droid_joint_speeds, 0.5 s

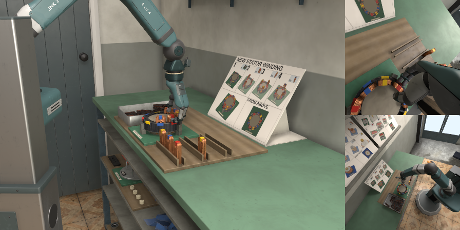R joints 64 39 102 39 78, 314 -435 105, 47 37 -80, -62 -50 -60, 27, tips 15 26 124, 24 68 126, 6 67 125. Torso joints 716. Base. Camera -871 -470 462, 96 3 -29, 3 -100 -1

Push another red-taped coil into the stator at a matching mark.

[0.05, 0.02, -0.02, 0.01, -0.05, 0.75, 0.000, 0.000, 0.000, 0.000, 0.000, 0.000, 0.000, 0.000, 0.000, 0.000, 0.000, 0.000, 0.000]
